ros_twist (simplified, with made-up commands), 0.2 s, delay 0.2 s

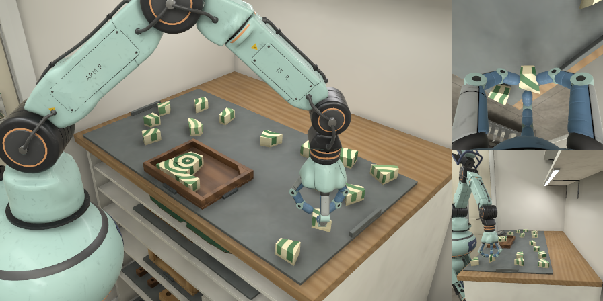R 396 -386 943, 0 -1 -100, 24 -97 1, 29, tips 0 -22 132, 21 12 133, -19 11 132. Base. Camera -277 -825 1592, 58 63 -52, 72 -69 -3

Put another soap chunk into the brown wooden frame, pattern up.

twist: {linear: {x: -0.040, y: 0.220, z: 0.012}, angular: {x: -0.02, y: -0.02, z: 0.69}}
gripper: {position: 0.014}
thumb: {thumb_x: 0.000, thumb_y: 0.000, thumb_z: 0.000}
index: {index_x: 0.000, index_y: 0.000, index_z: 0.000}
middle: {middle_x: 0.000, middle_y: 0.000, middle_z: 0.000}
cmd_vel: {linear: {x: 0.000, y: 0.000}, angular: {z: 0.00}}
